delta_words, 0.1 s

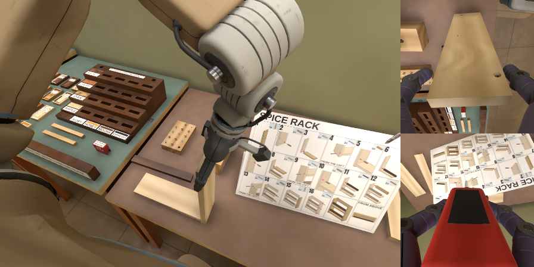R 349 174 213, 12 97 22, -80 -3 60, 34, tips 0 -26 145, 0 25 146. L 17 376 238, -19 98 9, -41 0 -91, 89, tips 0 53 146, 0 -53 147. Base. Camera 641, 0 74 67, 100 0 0

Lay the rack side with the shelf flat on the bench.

R up 1 tipaway 0 close 15t500540480i500448465 L left 2 up 6 away 1 tipnear 2 tipright 4 close 1t500500500i500500500 B500500500
